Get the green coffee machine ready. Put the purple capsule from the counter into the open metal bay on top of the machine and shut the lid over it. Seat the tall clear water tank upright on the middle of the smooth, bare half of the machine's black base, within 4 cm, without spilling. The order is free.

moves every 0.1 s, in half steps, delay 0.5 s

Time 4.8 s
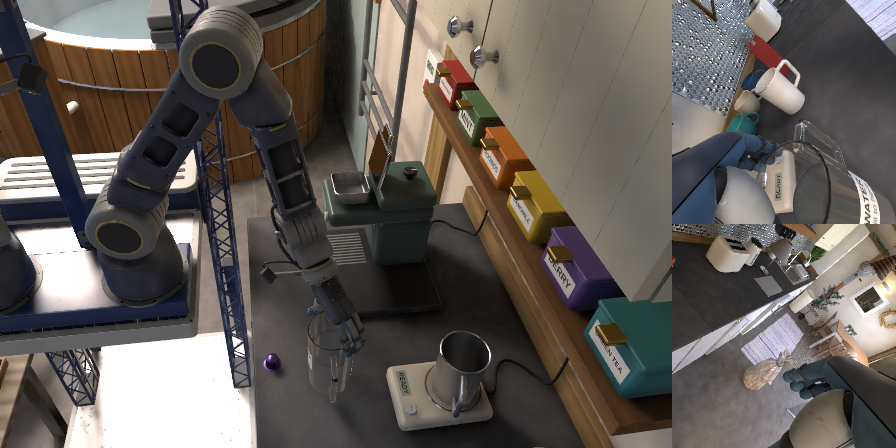C543 R415597344500600500514500401081t513490603i518589604m503590605r489590602e347569419 L506706397500600500436500577080t512519599i518407602m503408604r489408601e465583423

Lt501464507i499523505m500512501r500502501
Lm500513500r500504501
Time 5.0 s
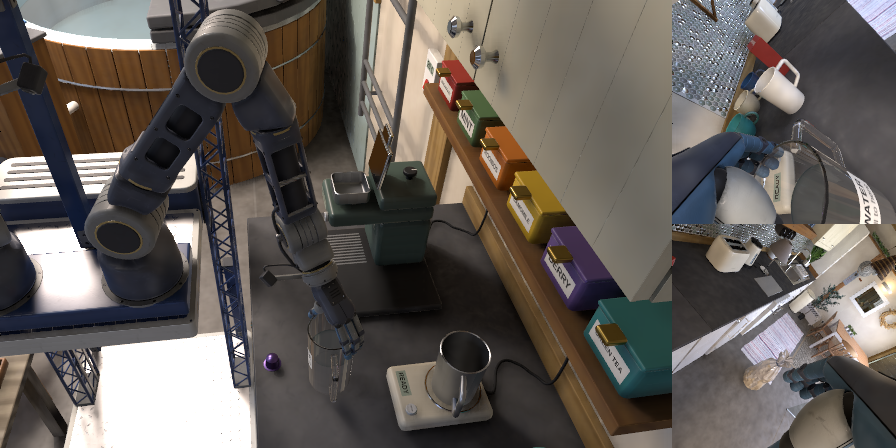C543 R415597344500600500514500401081t513490603i518589604m503590605r489590602e347569419 L506707397501600500436501577080t512518600i518409603m503414605r489415602e467584423

Lt500471504i498523504m501514500r501507501
Lm501515500r501509501
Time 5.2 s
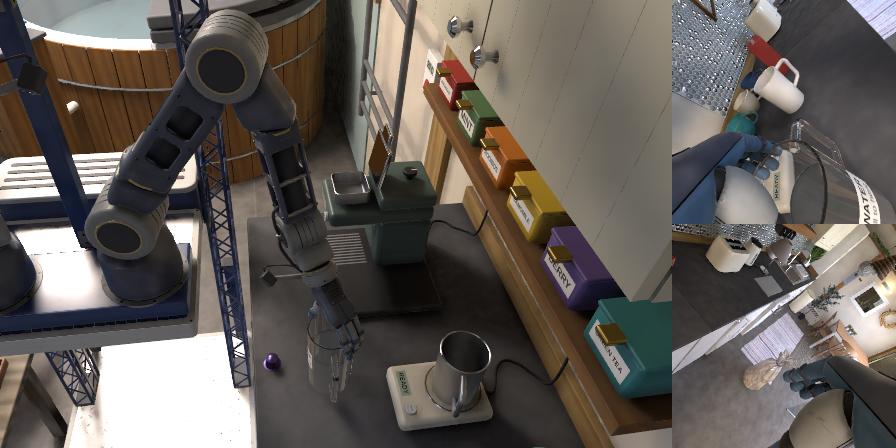C543 R415597344500600500514500401081t513490603i518589604m503590605r489590602e347569419 L506708397501600500436501577080t513519599i518406602m503414605r489417602e467584423

Li498524504
L498502502500498500500
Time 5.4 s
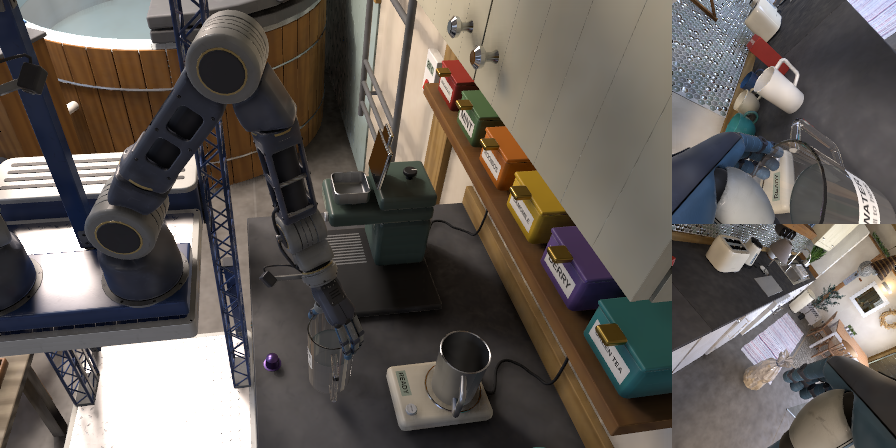C543 R415597344500600500514500401081t513490603i518589604m503590605r489590602e347569419 L506708397501600500436501577080t513516600i518409603m503415605r489416602e467584423

L500490502498492500500e489494507
L502474504498486500500e473484509
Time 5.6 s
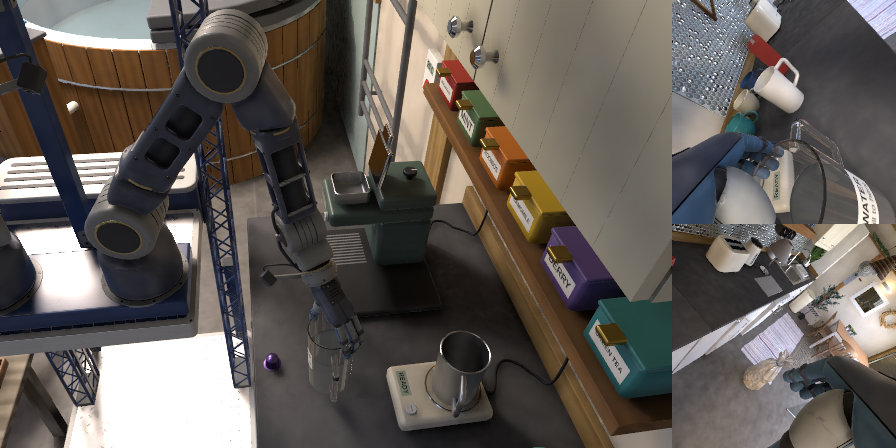C543 R415597344500600500514500401081t513490603i518589604m503590605r489590602e347569419 L506708398500600500436500576080t513512602i519409603m503414605r489416602e466584423

L507454513498480500500t497473502m501517500e455472505
L513446524498474500500e447468506
